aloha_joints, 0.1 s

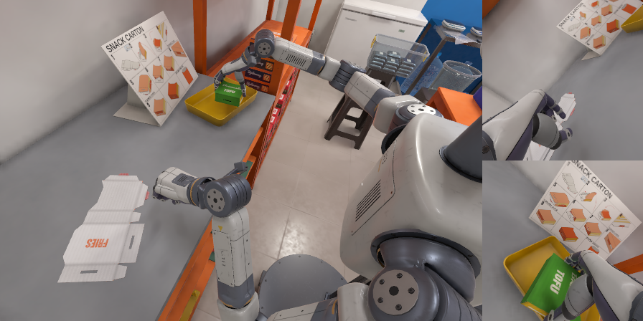R joints 76 58 -65 85 74 -67 12, 653 -349 95, -1 1 -100, 97 23 -1, 96, tips 15 -14 122, 21 98 125, 4 98 126, -12 99 122, -28 94 107. L joints 26 16 -23 129 1 -93 21, 549 148 65, 36 6 -93, -93 10 -35, 11, tips 15 -29 125, 15 -65 126, 6 -43 75, -10 -40 66, -22 -39 59. Torso joints 562. Base. Camera 282 397 579, 24 -65 -72, -88 -45 11
[0.447, 0.282, -0.406, 2.244, 0.016, -1.615, 0.371, 0.11, 0.015, -0.029, 0.125, 0.015, -0.065, 0.126, 0.006, -0.043, 0.075, -0.010, -0.040, 0.066, -0.022, -0.039, 0.059, 1.332, 1.005, -1.132, 1.483, 1.297, -1.166, 0.216, 1.00, 0.015, -0.014, 0.122, 0.021, 0.098, 0.125, 0.004, 0.098, 0.126, -0.012, 0.099, 0.122, -0.028, 0.094, 0.107, 0.562, 0.000, 0.000, 0.000]

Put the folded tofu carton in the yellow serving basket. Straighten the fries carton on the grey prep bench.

[0.426, 0.381, -0.236, 2.145, 0.319, -1.509, 0.261, 0.11, 0.015, -0.028, 0.125, 0.015, -0.065, 0.126, 0.006, -0.043, 0.075, -0.011, -0.040, 0.066, -0.021, -0.039, 0.059, 1.346, 0.990, -1.136, 1.388, 1.221, -1.171, 0.301, 0.85, 0.014, -0.003, 0.123, 0.022, 0.082, 0.127, 0.004, 0.092, 0.127, -0.013, 0.095, 0.122, -0.028, 0.094, 0.108, 0.562, 0.000, 0.000, 0.000]
